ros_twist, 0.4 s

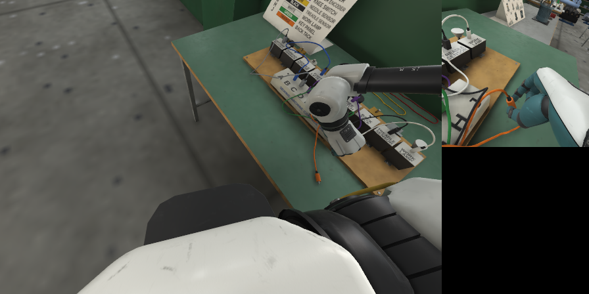R 247 -454 91, 9 -37 -92, -89 -44 9, 2, tips 15 36 123, 16 60 125, 7 45 63, -10 43 57, -22 42 51. Base. Head -12 57. Camera 132 -20 524, 38 -11 -92, -21 -98 3

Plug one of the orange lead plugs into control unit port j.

twist: {linear: {x: 0.060, y: -0.097, z: 0.067}, angular: {x: -0.54, y: -0.38, z: -0.17}}
gripper: {position: 0.000}
thumb: {thumb_x: 0.000, thumb_y: 0.000, thumb_z: 0.000}
index: {index_x: 0.000, index_y: 0.000, index_z: 0.000}
middle: {middle_x: 0.000, middle_y: 0.000, middle_z: 0.000}
ring: {ring_x: 0.000, ring_y: 0.000, ring_z: 0.000}
little: {little_x: 0.000, little_y: 0.000, little_z: 0.000}
cmd_vel: {linear: {x: 0.000, y: 0.000}, angular: {z: 0.000}}
head: {pan: 0.00, tilt: 0.00}
